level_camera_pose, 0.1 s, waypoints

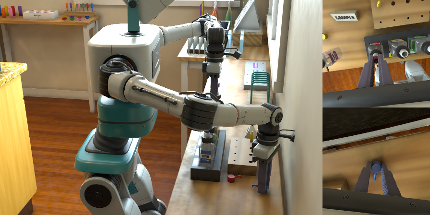R 321 799 1235, 0 100 0, -52 0 -85, 25. L 191 634 1574, 0 100 0, -20 0 -98, 11. Base. Camera 815, -1 38 92, 100 2 0
R580700559500600500448500415025 L548658643500600500480500402011 B500500500

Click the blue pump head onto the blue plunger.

R566678567500600500457500410016 L548658643500600500480500402026
